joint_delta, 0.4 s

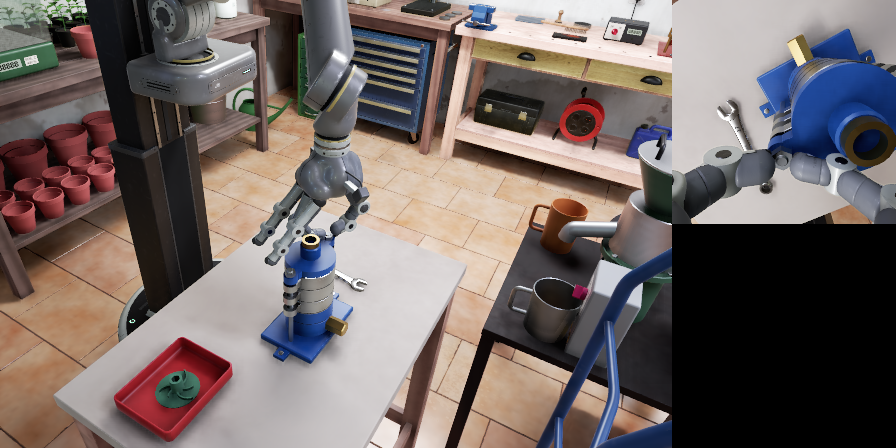R joints 2 52 -41 89 22 64 54, 595 -298 182, 0 0 -100, -59 -81 0, 10, tips 0 -19 157, 30 122 159, 0 15 160, -30 121 160. Torso joints 881. Camera 890 -948 713, -32 75 -58, 90 42 5

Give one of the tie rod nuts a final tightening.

R475518459501535520636490t500505498i500494505m500491496r500498502
